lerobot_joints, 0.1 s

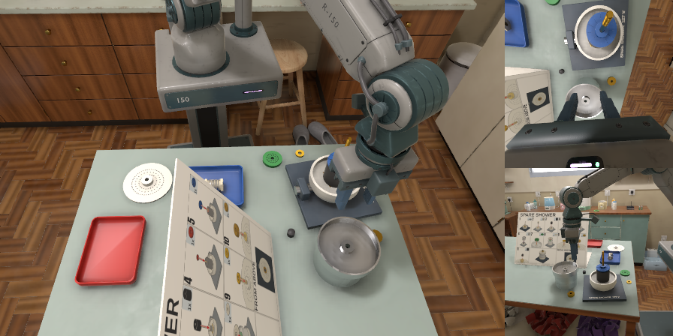R joints -18 41 4 73 -4 65 21, 638 213 154, 1 0 -100, -3 100 0, 41. Torso joints 526. Base. Camera 892 -24 627, -59 13 -80, 20 98 1
{"j1.pos": -17.8, "j2.pos": 41.3, "j3.pos": 4.5, "j4.pos": 73.2, "j5.pos": -3.8, "j6.pos": 65.0, "j7.pos": 21.3, "grip.pos": 38, "t1.pos": 526.0, "forward.pos": 0.0, "left.pos": 0.0, "turn_left.pos": 0.0}

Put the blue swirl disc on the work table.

{"j1.pos": -20.1, "j2.pos": 33.6, "j3.pos": 4.9, "j4.pos": 82.2, "j5.pos": -3.5, "j6.pos": 64.0, "j7.pos": 24.2, "grip.pos": 38, "t1.pos": 526.0, "forward.pos": 0.0, "left.pos": 0.0, "turn_left.pos": 0.0}
